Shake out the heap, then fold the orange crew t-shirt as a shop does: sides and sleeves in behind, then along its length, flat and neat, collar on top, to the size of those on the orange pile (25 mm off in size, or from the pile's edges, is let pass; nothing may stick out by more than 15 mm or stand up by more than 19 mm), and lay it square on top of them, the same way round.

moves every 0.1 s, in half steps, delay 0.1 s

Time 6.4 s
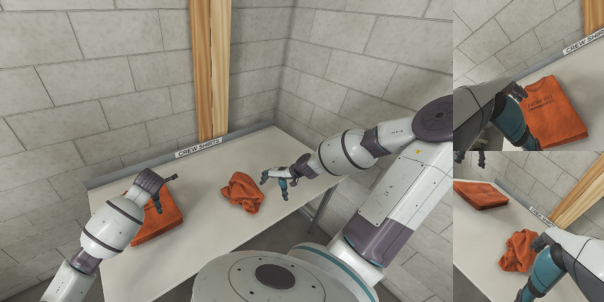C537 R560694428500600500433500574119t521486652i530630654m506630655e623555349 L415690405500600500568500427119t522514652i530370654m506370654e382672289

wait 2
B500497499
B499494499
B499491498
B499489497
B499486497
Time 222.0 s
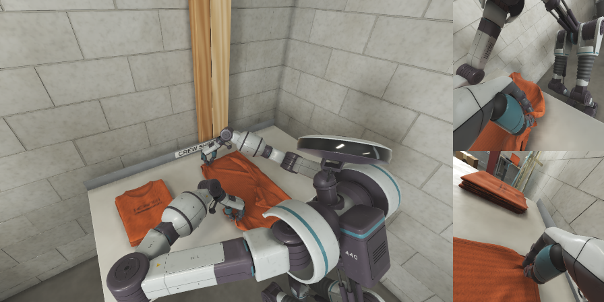C537 R473736524496600499402496483000t520551653i530566655m506565654e603706493 L512732412504600500401504487000t523448651i530429654m506433652e431667315

Rt502505498i500495498m500499499
Rt501502499i500497499m500499500
Ri500497499
Rt501502500
R496498499500498500500t501500500i500499499m500502500
R493496496500496500500t501498500i500502500m500503500
R488496495500494500500t501493500i500507500m500507500
R487498494500492500500t501497501i500502500m500503501
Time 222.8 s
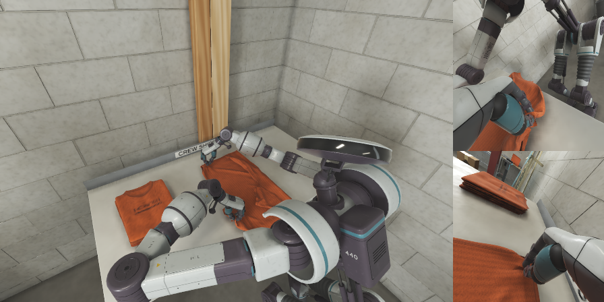C537 R473736524496600499402495482000t520550653i530566655m506565654e602705493 L512732412504600500401504487000t523448651i530429654m506433652e431667315

R485496493500490500500t501496501i500504500m500505501
R485496493500490500500
R484500494500490500500t500494500i500506500m500506500
R484502494500490500500t500499500i500501500m500501500
R484500494500490500500t500497500i500503500m500502500
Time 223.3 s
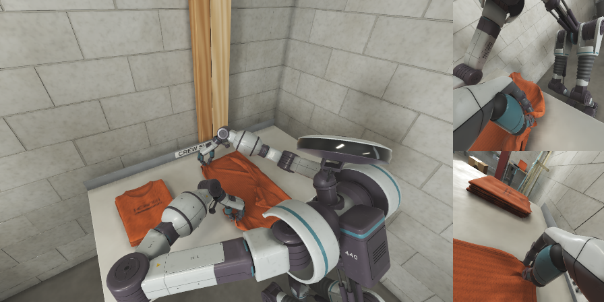C537 R469735523495600499404495474008t521544654i530572655m506573655e596703492 L512732412504600500401504487000t523448651i530429654m506433652e431667315

R484500494500490500500t500499500i500501500
R485500493501490498500t500495500i500505500m500505500
R487502494501492498500t500499500i500501500m500501500
R490502497500494500500t500497500i500503500m500503500e486486501
R493504499500494500500t500494500i500505500m500505500
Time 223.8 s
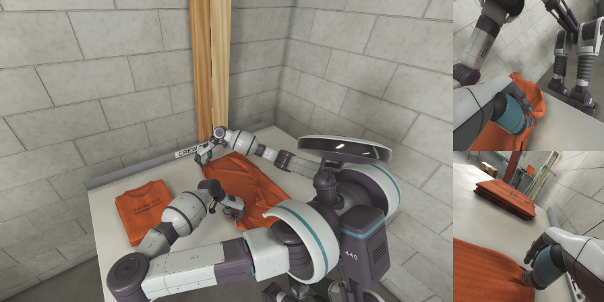C537 R465735521496600499406496465017t521540654i530577655m506577655e590701490 L512732412504600500401504487000t523448651i530429654m506433652e431667315

R497500500t500491500i500509500m500509500
Rt500489500i500510500m500510500
Rt500489500i500510500m500510500
Ri500507500m500507500
hold
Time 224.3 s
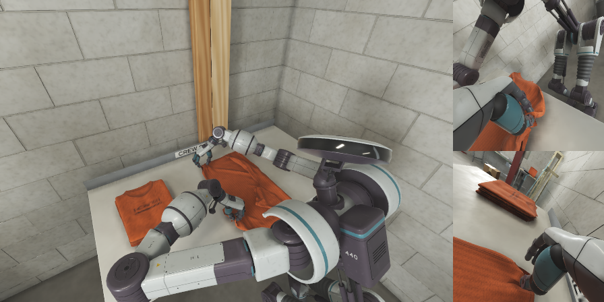C537 R464736521496600499407496463041t521527654i530588655m506589655e589699490 L512732412504600500401504487000t523448651i530429654m506433652e431667315

hold
R502504501
R506506502498502499500
R510510503500504497500
R512512505501504498500
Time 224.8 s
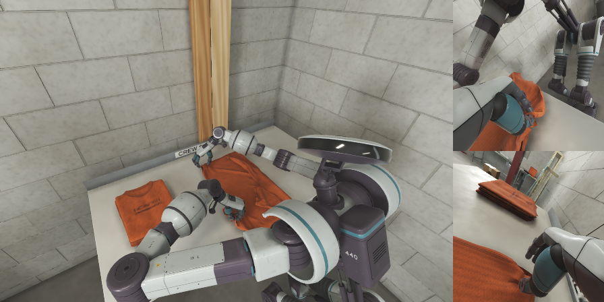C537 R464736521496600498407496463048t521524654i530592655m506592655e590700490 L512732412504600500401504487000t523448651i530429654m506433652e431667315

R512514505501506498500
R510516503501506498500
R506518502
R504520501500502497500
R502518501
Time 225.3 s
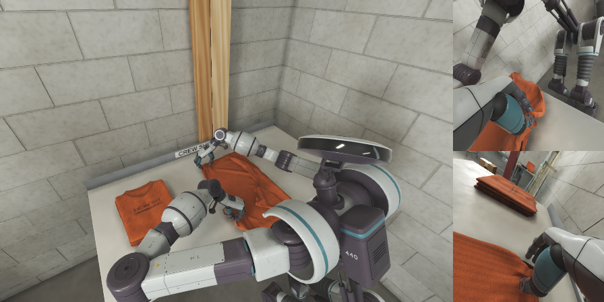C537 R467740522498600500406498467048t521524654i530592655m506592655e593702491 L512732412504600500401504487000t523448651i530429654m506433652e431667315

R500518500
R500518500
R500518500
R500516500
R501512498
